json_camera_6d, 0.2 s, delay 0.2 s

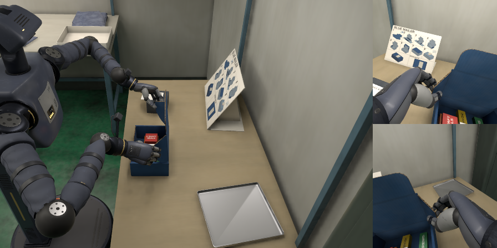R -126 100 1174, 34 12 93, 90 25 -36, 10, tips 21 36 124, 20 64 127, 3 57 126, -12 53 121, -28 53 109. L -138 -83 1399, 39 92 -5, -86 35 -37, 10, tips 21 -38 123, 19 -66 127, 4 -60 126, -12 -54 121, -28 -54 109. Base. Camera 1780, 4 -78 -63
{"right": {"position": [-0.126, 0.100, 1.174], "rotation": [0.274, -0.961, 0.027, 0.899, 0.246, -0.363], "gripper": 0.010, "thumb": [0.021, 0.036, 0.124], "index": [0.020, 0.064, 0.127], "middle": [0.003, 0.057, 0.126], "ring": [-0.012, 0.053, 0.121], "little": [-0.028, 0.053, 0.109]}, "left": {"position": [-0.138, -0.083, 1.399], "rotation": [0.328, -0.187, -0.926, -0.859, 0.349, -0.375], "gripper": 0.010, "thumb": [0.021, -0.038, 0.123], "index": [0.019, -0.066, 0.127], "middle": [0.004, -0.060, 0.126], "ring": [-0.012, -0.054, 0.121], "little": [-0.028, -0.054, 0.109]}, "base": [0.000, 0.000, 0.000]}

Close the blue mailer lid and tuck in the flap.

{"right": {"position": [-0.124, 0.113, 1.142], "rotation": [0.062, -0.995, 0.074, 0.979, 0.046, -0.201], "gripper": 0.054, "thumb": [0.016, 0.012, 0.125], "index": [0.020, 0.082, 0.125], "middle": [0.003, 0.081, 0.126], "ring": [-0.012, 0.083, 0.121], "little": [-0.028, 0.082, 0.109]}, "left": {"position": [-0.139, -0.111, 1.419], "rotation": [0.120, -0.133, -0.984, -0.962, 0.229, -0.148], "gripper": 0.056, "thumb": [0.016, -0.012, 0.125], "index": [0.020, -0.083, 0.125], "middle": [0.004, -0.083, 0.125], "ring": [-0.012, -0.080, 0.122], "little": [-0.028, -0.083, 0.110]}, "base": [0.000, 0.000, 0.000]}
